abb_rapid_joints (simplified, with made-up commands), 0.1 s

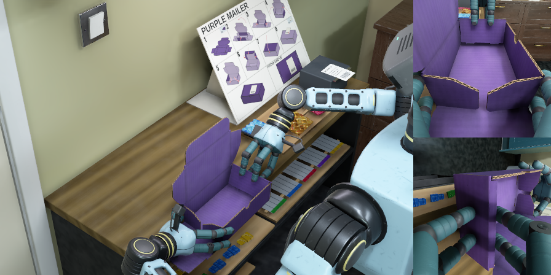R joints 49 44 -59 97 103 -64 -60, 461 -47 847, -8 76 -65, -6 65 76, 16, tips 19 -15 130, 19 17 131, -19 17 130, -19 -15 130. L joints 6 35 -9 94 107 -77 9, 444 145 828, 8 -95 -29, -100 -9 1, 112, tips 18 70 129, 19 -68 129, -19 -69 130, -19 69 130. Torso joints 631. Base. Camera -275 907 1879, 54 -58 -61, -73 -69 1
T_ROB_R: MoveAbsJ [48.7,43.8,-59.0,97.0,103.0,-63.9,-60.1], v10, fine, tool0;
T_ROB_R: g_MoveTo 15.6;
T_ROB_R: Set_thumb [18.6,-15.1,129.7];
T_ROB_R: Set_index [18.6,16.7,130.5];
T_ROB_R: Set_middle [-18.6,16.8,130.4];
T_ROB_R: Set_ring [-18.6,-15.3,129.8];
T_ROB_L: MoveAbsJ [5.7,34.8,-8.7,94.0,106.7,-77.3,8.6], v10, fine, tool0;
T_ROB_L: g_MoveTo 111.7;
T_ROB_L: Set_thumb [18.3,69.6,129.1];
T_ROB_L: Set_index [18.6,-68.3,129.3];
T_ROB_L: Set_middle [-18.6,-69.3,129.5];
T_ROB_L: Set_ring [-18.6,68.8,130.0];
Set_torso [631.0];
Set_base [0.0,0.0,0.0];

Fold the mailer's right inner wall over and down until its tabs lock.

T_ROB_R: MoveAbsJ [53.7,42.7,-62.7,99.5,95.3,-67.1,-51.5], v200, fine, tool0;
T_ROB_R: g_MoveTo 0.6;
T_ROB_R: Set_thumb [18.6,-7.6,126.9];
T_ROB_R: Set_index [18.6,1.9,124.3];
T_ROB_R: Set_middle [-18.6,1.8,124.1];
T_ROB_R: Set_ring [-18.6,-1.6,124.0];
T_ROB_L: MoveAbsJ [5.7,34.7,-8.8,94.0,106.6,-77.3,8.6], v10, fine, tool0;
T_ROB_L: g_MoveTo 106.5;
T_ROB_L: Set_thumb [18.2,67.2,130.2];
T_ROB_L: Set_index [18.6,-63.8,130.5];
T_ROB_L: Set_middle [-18.6,-69.6,128.8];
T_ROB_L: Set_ring [-18.6,68.5,130.1];
